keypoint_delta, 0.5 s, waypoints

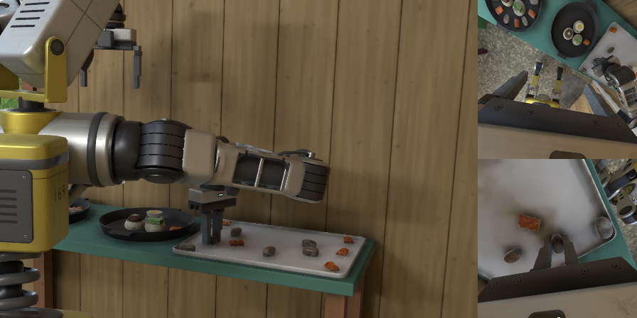R -50 403 1358, 0 100 0, -70 0 -72, 22. L -290 50 1369, 0 100 0, 100 0 -7, 110. Base. Camera 422, 1 16 99, 100 -3 0

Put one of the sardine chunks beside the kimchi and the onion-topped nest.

R490467505496500497502500504 L500500500500500500500500500 B500500500
